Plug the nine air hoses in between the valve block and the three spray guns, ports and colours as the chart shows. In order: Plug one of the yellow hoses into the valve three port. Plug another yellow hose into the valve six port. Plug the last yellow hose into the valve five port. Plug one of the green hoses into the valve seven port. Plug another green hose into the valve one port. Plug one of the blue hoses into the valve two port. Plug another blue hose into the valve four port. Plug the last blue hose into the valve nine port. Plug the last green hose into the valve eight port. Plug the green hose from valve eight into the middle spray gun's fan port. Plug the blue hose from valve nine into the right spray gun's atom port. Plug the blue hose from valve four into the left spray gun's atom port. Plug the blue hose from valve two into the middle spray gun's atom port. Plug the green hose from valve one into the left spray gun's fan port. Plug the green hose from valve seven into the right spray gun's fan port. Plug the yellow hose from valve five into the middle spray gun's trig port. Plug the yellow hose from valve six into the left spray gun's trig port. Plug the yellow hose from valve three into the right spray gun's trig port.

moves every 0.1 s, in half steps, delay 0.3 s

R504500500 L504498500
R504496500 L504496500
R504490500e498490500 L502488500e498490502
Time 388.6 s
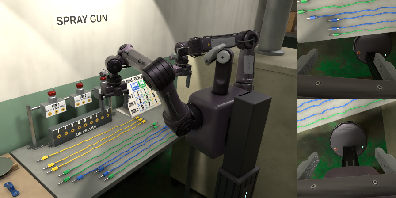C523 R545617560500600500580500560110e628550567 L465625507500600500580500560110e511560446

R502480498e498480502 L502480498e498480502
R502472498e496470502 L504472498e498472500
R504464500e498464502 L504462500e498464500
R504456500e498458498 L504454500e498458504
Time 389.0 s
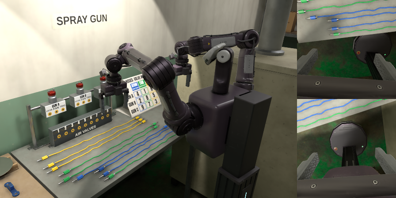C523 R545616560500600500580500560110e628549567 L465624507500600500580500560110e511559447

R504448500e498456492 L504448500e502454508
R504446500e498456490 L504446500e504454508
R504454500e498458496 L504452500e500456504
R502460500e498458500 L502458500e498458502
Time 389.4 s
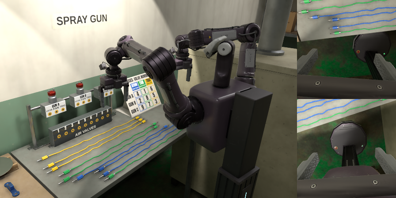C523 R545606560500600500580500560110e628541567 L465615507500600500580500560110e511552447

R502460500e498458502 L502460500e498460502
R504458500e498460500 L502458500e498460502
R504460498e498460502 L504458500e498460500
R504458498e498458500 L504456498e498458502
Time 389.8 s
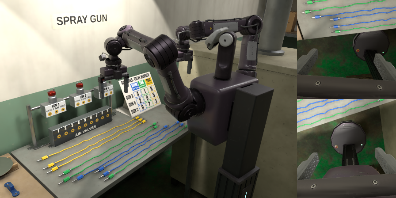C523 R545596560500600500580500560110e628532565 L465604507500600500580500560110e512542447

R504456500e498458500 L504456498e498458502
R504458500e496458500 L504458500e498458502
R504458500e496458500 L504458500e498458502
R504460500e496460502 L504458500e496460502
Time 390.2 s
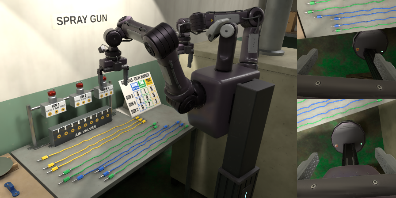C523 R545588560500600500580500560110e628523566 L464596507500600500580500560110e512533447

R504458500e498460500 L504456500e498460502
R504460498e498460500 L504460500e498460502
R504460498e498460500 L504460498e498460502
R504460500e498460500 L504458498e498460502
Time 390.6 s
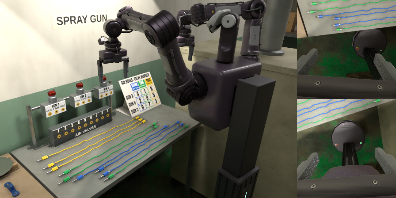C523 R545578560500600500580500560110e628514566 L465586507500600500580500560110e512524447

R502460500e496460500 L502458500e498460502
R502458500e496460500 L502458500e498458504
R504458500e498460500 L504458500e498458502
R504460500e498460502 L504458500e498460502
